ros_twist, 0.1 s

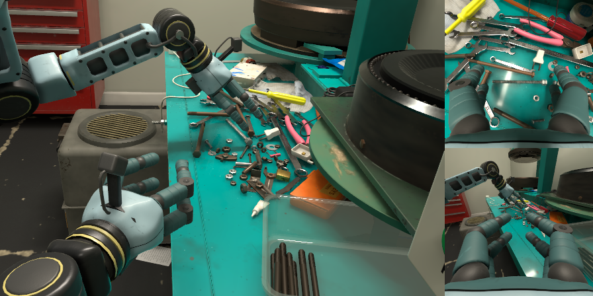R 296 126 115, 45 89 0, 89 -45 0, 23, tips 19 -20 131, 19 20 131, -19 20 131, -19 -20 131. L 452 490 58, 62 15 -77, 26 -97 2, 109, tips 19 63 131, 19 -63 131, -19 -63 131, -19 63 131. Camera 293 -324 398, 14 87 -47, 99 -13 6

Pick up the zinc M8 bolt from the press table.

right_twist: {linear: {x: 0.000, y: 0.000, z: 0.000}, angular: {x: 0.00, y: 0.00, z: 0.00}}
right_gripper: {position: 0.024}
right_thumb: {thumb_x: 0.000, thumb_y: 0.000, thumb_z: 0.000}
right_index: {index_x: 0.000, index_y: 0.000, index_z: 0.000}
right_middle: {middle_x: 0.000, middle_y: 0.000, middle_z: 0.000}
right_ring: {ring_x: 0.000, ring_y: 0.000, ring_z: 0.000}
left_twist: {linear: {x: -0.002, y: 0.003, z: -0.031}, angular: {x: 0.00, y: 0.00, z: 0.00}}
left_gripper: {position: 0.110}
left_thumb: {thumb_x: 0.000, thumb_y: 0.000, thumb_z: 0.000}
left_index: {index_x: 0.000, index_y: 0.000, index_z: 0.000}
left_middle: {middle_x: 0.000, middle_y: 0.000, middle_z: 0.000}
left_ring: {ring_x: 0.000, ring_y: 0.000, ring_z: 0.000}
